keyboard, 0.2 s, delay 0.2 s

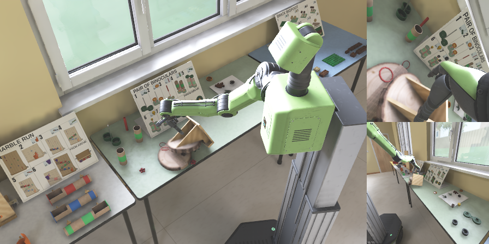R -111 1321 1294, 47 88 -5, -47 30 83, 74, tips 15 -16 121, 21 102 125, 6 44 74, -10 40 66. Base. Camera 1480, -4 70 71, 100 6 0

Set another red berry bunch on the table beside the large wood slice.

> d1 f5
